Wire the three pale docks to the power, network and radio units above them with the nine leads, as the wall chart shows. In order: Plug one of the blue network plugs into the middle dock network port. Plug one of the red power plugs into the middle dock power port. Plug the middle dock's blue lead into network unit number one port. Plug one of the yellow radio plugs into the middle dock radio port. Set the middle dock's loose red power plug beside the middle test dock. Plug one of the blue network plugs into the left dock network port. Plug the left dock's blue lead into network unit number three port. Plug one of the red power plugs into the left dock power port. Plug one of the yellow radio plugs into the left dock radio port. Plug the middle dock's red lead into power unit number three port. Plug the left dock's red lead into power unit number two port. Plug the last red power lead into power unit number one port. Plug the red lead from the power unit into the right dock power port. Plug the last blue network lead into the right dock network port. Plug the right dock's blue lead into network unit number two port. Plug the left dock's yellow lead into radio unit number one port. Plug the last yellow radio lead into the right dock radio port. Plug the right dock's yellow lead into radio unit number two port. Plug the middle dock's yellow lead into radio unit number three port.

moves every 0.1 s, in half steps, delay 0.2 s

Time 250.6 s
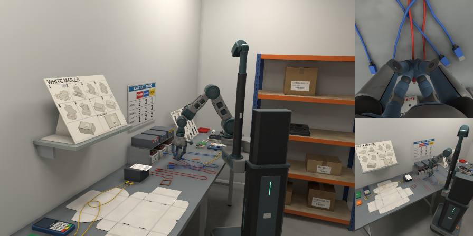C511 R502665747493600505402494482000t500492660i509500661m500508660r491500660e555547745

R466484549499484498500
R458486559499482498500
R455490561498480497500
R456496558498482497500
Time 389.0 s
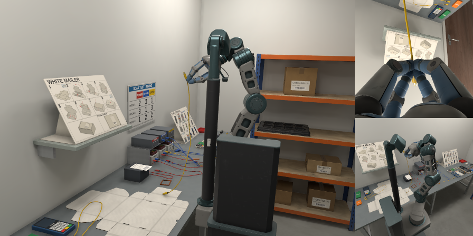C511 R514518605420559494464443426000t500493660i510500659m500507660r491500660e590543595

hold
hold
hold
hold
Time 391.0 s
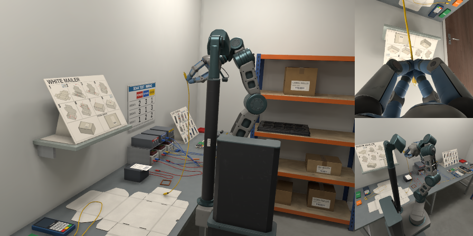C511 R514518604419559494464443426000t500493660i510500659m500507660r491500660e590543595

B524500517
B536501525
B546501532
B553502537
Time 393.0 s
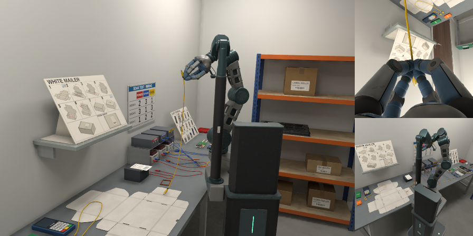C511 R510518652426559466492443418000t500493660i510500659m500507660r491500660e584543669

B500500500
hold
hold
hold
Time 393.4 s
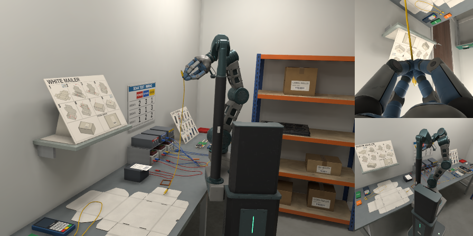C511 R510518652426559466492443418000t500493660i510500659m500507660r491500660e584543669

hold
hold
hold
hold
hold
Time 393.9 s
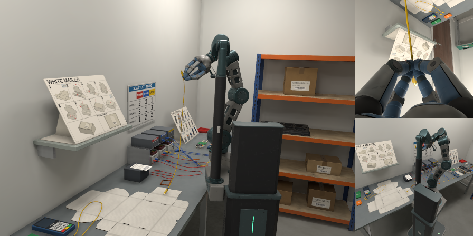C511 R510518652426559466492443418000t500493660i510500659m500507660r491500660e584543669

hold
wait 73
R513500518500512500500
R527502535502524499500
R537502542500532497500
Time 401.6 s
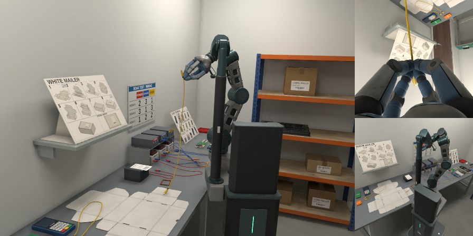C511 R510518652426559466492443418000t500493660i510500659m500507660r491500660e584543669

R538502547500536497500
R536504551500536497500
R539504551500536497500
R537506549500536497500
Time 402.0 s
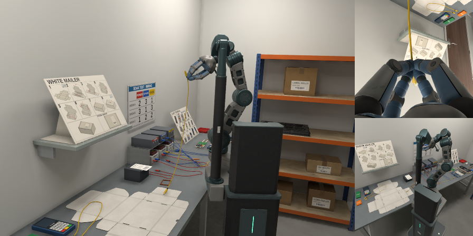C511 R516518661422560483474443422000t500493660i510500659m500507660r491500660e590545663

R536510551500536497500
R533520553501536494500
R533528553500536493500
R527542552497534490500
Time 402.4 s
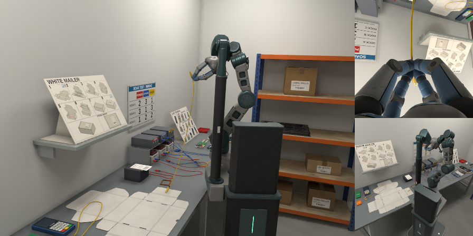C511 R524520672421561504454444432000t500493660i510500659m500507660r491500660e594547657

R523558553497532485500
R516576554495530482500e511516463
R509590550493526480500
R503598547492522479500
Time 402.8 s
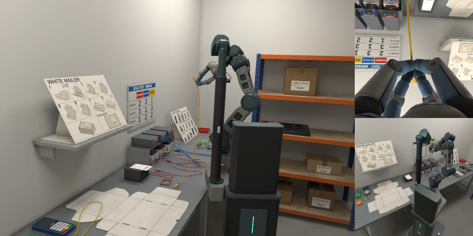C511 R530529684428566522434447446000t500493660i510500659m500507660r491500660e599549651

R503600547492522479500
R502600545491520480500
R498598543491518480500
R493598546489514481500
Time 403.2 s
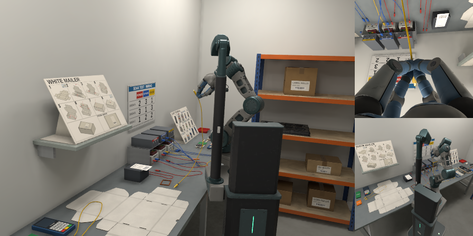C511 R532549695443577529419455462000t500493660i510500659m500507660r491500660e602553645

R488596545489512481500
R487576536492506486500
R487552526496502491500
R487540524497502492500e538472574
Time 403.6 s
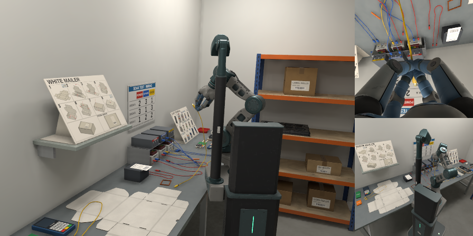C511 R531570704458586527410464475000t500493659i510500659m500507660r491500660e605552651

R487538524498502494500e537466559
R483546522495500493500e524462530
R475566527493496490500
R468584535490494490500
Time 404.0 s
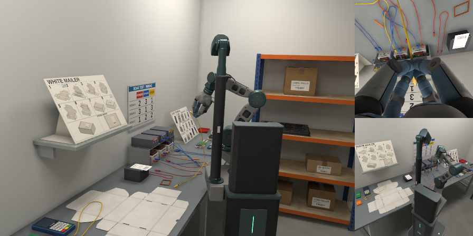C511 R529581710464590526407469478000t500493659i510500659m500507660r491500660e611546665

R461594542490494490500
R461594545490494490500
R462594547489496488500
R459594546491496487500
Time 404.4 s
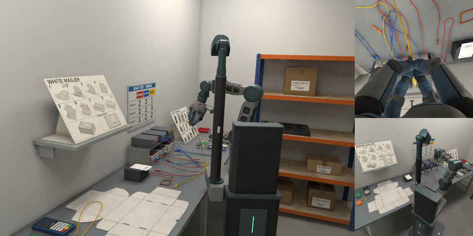C511 R523598717472594520406476477000t500493659i510500659m500507660r491500660e604539669

R456594546492494489500
R455590544493494490500
R453582541496494491500
R451574537497494492500
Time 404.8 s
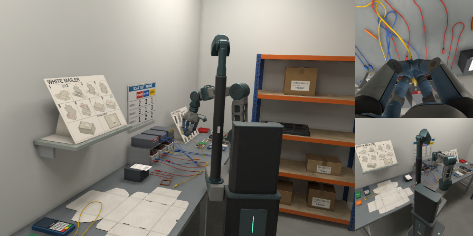C511 R515618727481597512404484476000t500493659i510500659m500507660r491500660e585538679

R445570534497494492500
R444568532498494494500
R441566532498494494500
R441564532498494494500
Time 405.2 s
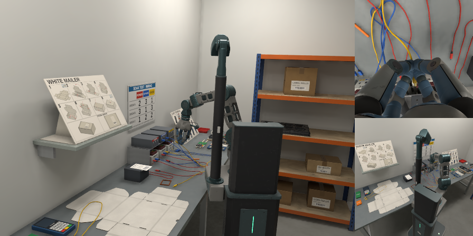C511 R505634735487599507404490472000t500493659i510500659m500507660r491500660e567543691

R439564531499494496500
R439564531499494496500
R440562530499496496500
R445558526498496497500
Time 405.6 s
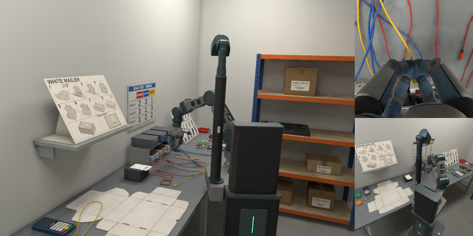C511 R493648742492600504405494469000t500493659i510500659m500507660r491500660e551553700

R453550521499496498500
R463540517
R471532511503498500500
R477524506
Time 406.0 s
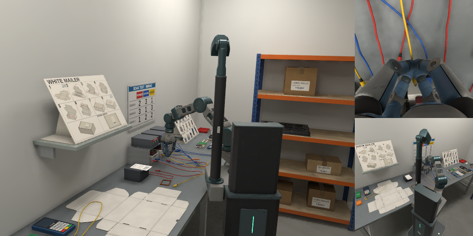C511 R483661748495600501406496466000t500493659i510500659m500507660r491500660e537565707

R488514504
hold
R500498500
R499498498
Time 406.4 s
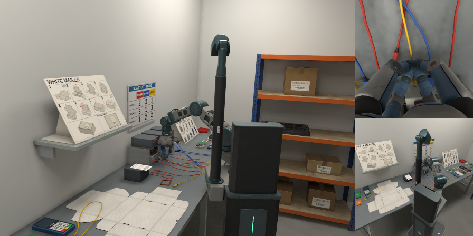C511 R478666749496600502406497466000t500493659i510500659m500507660r491500660e533570708

hold
hold
hold
hold
hold
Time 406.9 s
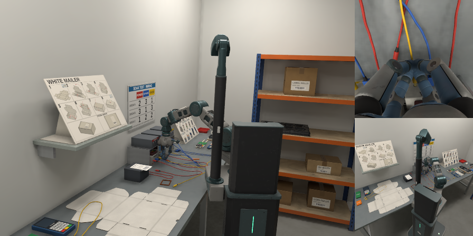C511 R478666749495600503406496466000t500493659i510500659m500507660r491500660e533570708

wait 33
R498504501500502500500
R494508502
R492508503500502500500
R492504503
R494498502
R496494501501500502500
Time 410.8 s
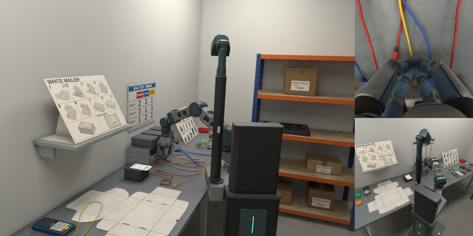C511 R477667750495600503406496467000t500493659i510500659m500507660r491500660e532571708

R496492501502500503500
R497492502501500504500
hold
hold
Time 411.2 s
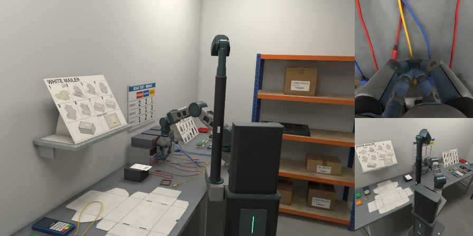C511 R476667750495600503406496467000t500493659i510500659m500507660r491500660e531571708

hold
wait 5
R494494502502500503500
R494490502503500505500
R491488504505500507500
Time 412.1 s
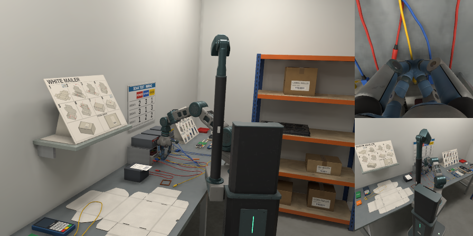C511 R476666750494600502406495467000t500493659i510500659m500507660r491500660e532571708

R486490505505500507500
R482490505503500508500
R479490508
hold
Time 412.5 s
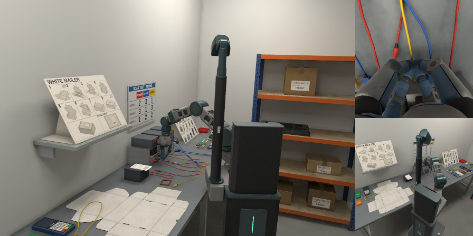C511 R476665750492600504406494467000t500493659i510500659m500507660r491500660e533570708

hold
Rt500540466i447500444m500447442r555500441
Rt500531476i457500461m500458460r545500459
Rt500507491i484500486m500486486r516500485
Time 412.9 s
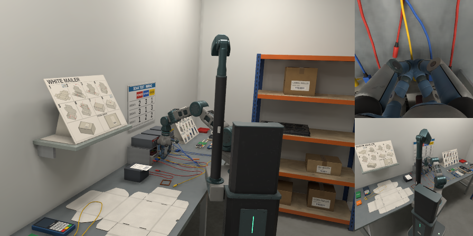C511 R476665751492600504406493468000t500493659i510500659m500507660r491500660e533570708

Rt500488498i507500497m500510496r492500496
Rt500487499i510500499m500513498r489500498
Rt500487500m500514499r489500499
Rt500495501i505500501m500514502r493500501
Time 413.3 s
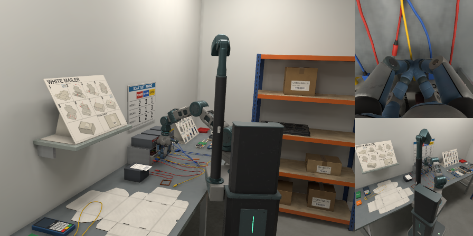C511 R475665751491599504406492468001t500490656i512500657m500509657r489500658e533570708

Rm500515503r498500500
Rt500502501m500514504
R493492497502496499500m500513504r501500500
R503492493502490499500m500513505
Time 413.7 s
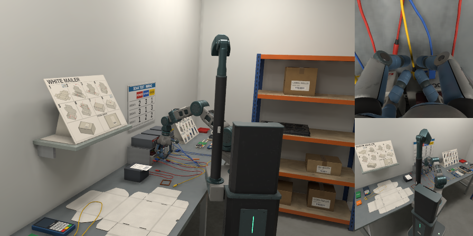C511 R475665751489599505406491467019t500479658i520500658m500516654r479500657e534569708

R510492490499488498500
R516494491498490497500m500504502
R512498496499494498500m500494499
R507500500m500492499
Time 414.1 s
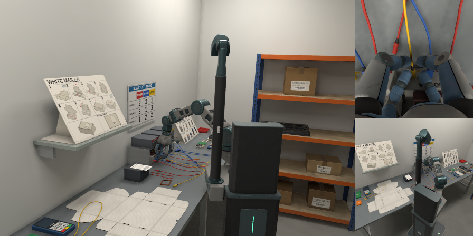C511 R475663750488599505409491461029t500480658i520500658m500528659r480500657e535567708

Rm500492499
Rm500496499
Rm500498499
R496504501
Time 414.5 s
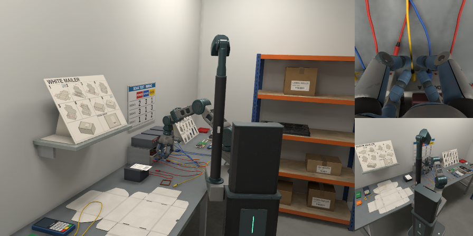C511 R477663750488599504410491458023t500480658i520500658m500522658r480500657e536567708

R491510501
R490512503
R492512503
hold
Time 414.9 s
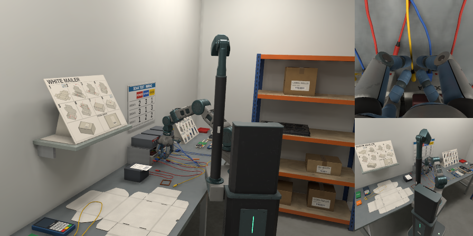C511 R476664750488599504410491458021t500480658i520500658m500520657r480500657e536568708

R498502501
Rt500506500i494500500m500495500r504500501
hold
Rt500506500i494500500m500495500r505500500
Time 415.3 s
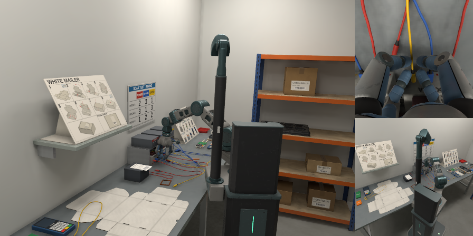C511 R475666751488599504410491458021t500480658i520500658m500520657r480500657e534569709

Rt500506500i494500500m500495500r506500500
Rt500506500i494500500m500495500r506500500
Rt500507499i494500499m500495500r501500500
Rt500509498i492500498m500500499r500500499
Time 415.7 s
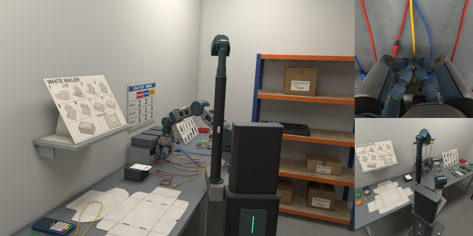C511 R475666751488599504410491458009t500487658i514500658m500514658r485500658e534569709

Rt500504498i491500498
Ri491500498m500501499
Rt500507497i494500497m500498499r503500499
Rt500512495i486500492m500490496r510500496
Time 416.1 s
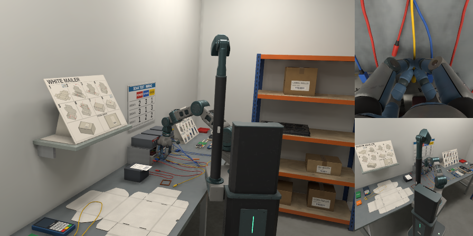C511 R476666751488599504410491458006t500489660i512500660m500513658r486500658e534569708

Rt500512494i485500491m500489495r511500495
Rt500510495i487500493m500492497r508500496
Rt500511494i486500492m500493496r508500495
Rt500512494i485500492m500492496r509500495
R498496501i484500491m500491495r510500495
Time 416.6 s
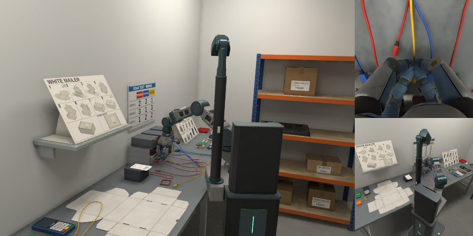C511 R476666750488599504410491458001t500490659i511500660m500510656r489500657e534569708

Rt500513493i482500490m500490494r511500494
R497496502t500514492i481500489m500489493r512500493
Rt500515492i480500489m500487493r513500493
Ri479500488r514500492
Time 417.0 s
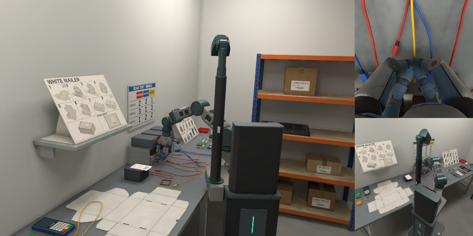C511 R476666751488599504410491458000t500490659i511500659m500509656r489500656e535569708

R497498500t500516491i478500487m500485492r515500491
Rt500517490i477500485m500484490r516500490
R496498501500500500500t500518490i476500485m500483490r518500490
R494496502499500498500i475500484m500482489r519500489
R492494503500500497500t500519489i474500483m500481488r520500488
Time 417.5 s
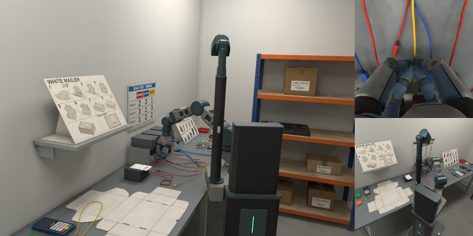C511 R476665751488599504410491458000t500491659i511500659m500509656r489500656e534569708

R488494504t500520488i473500482m500480487r521500487
R485492506t500521488i472500481m500479486r522500486
R481492508501498504500t500521487i471500480m500478485r523500485
R477490509502498506500t500522486i470500479m500477484r524500484
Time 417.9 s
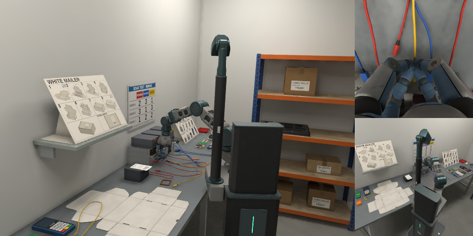C511 R475665751491600504409493459000t500491659i510500659m500509656r490500656e533570708

R477490509t500523486i469500478m500476484r525500483
R477490509505500507500t500523485i468500477m500476483r525500482
Rt500524485i467500476m500475482r526500481
Rt500524484i466500475m500474481r527500480
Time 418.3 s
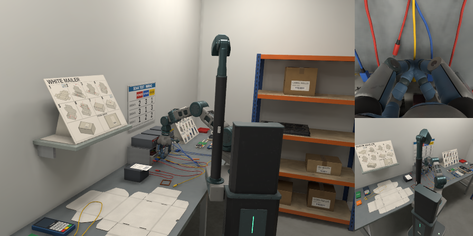C511 R475665751491600503409493459000t500491659i510500659m500508656r490500656e533571709

R479490508t500525484i465500474m500473480r528500480
R485492503t500526483i464500473m500472479r529500479
R494494502i463500472m500471478r530500478
R500496500t500527482i462500471m500470477r531500477
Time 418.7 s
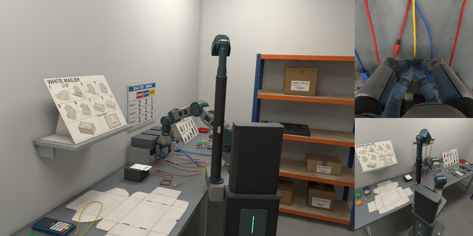C511 R475665751491600503409493459000t500492659i510500659m500508656r490500656e533570709

R506498498t500528481i461500470m500469476r532500476
R506498498t500528480i461500468m500468474r533500474
Rt500529479i460500467r534500473
R504496499i459500466m500467473r534500472
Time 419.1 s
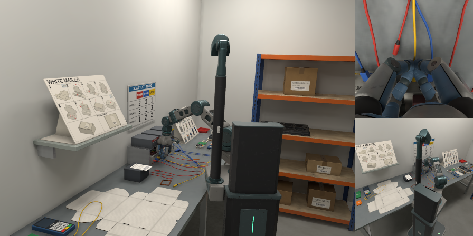C511 R476665751489599505410492458000t500492659i510500659m500508656r490500656e534569708

R506496501t500530479i458500465m500466472r535500472
Rt500531478i457500464m500465471r536500471
Rt500531477i457500462m500464469r536500469
Ri457500463m500465470r536500470
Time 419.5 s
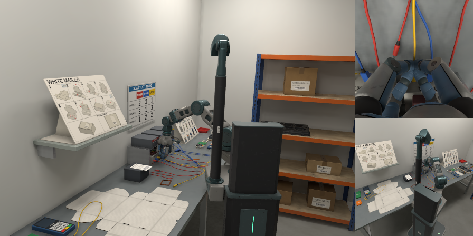C511 R476665751488599504410491458000t500492658i510500659m500508656r490500656e535568708

R503498500t500521485i469500476m500475481r526500481
Rt500502495i492500492m500495495r506500495
Rt500491499i507500498m500509501r492500501
R500498500t500490500i509500499m500511502r490500502
Rt500491500
